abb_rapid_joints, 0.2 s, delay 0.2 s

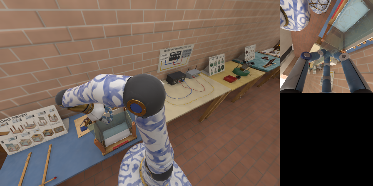R joints -7 10 34 108 -26 84 49, 369 122 1138, 0 -47 -88, 100 1 0, 0, tips 0 -8 146, 4 5 146, -6 5 145. Torso joints 586. Base. Camera 14 112 1617, 66 -35 -67, -47 -88 0
MoveAbsJ [-7.4,10.3,34.1,108.2,-26.5,84.1,49.3], vmax, fine, tool0;
g_MoveTo 0.0;
Set_thumb [0.0,-8.3,145.6];
Set_index [4.2,5.1,145.7];
Set_middle [-5.9,5.2,144.5];
Set_torso [585.9];
Set_base [0.0,0.0,0.0];

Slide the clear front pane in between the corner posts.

MoveAbsJ [-7.1,16.3,35.4,114.6,-30.7,75.2,56.7], vmax, fine, tool0;
g_MoveTo 35.3;
Set_thumb [1.0,20.6,123.8];
Set_index [-23.8,-15.9,117.7];
Set_middle [23.7,-14.1,115.8];
Set_base [0.0,-0.1,0.0];
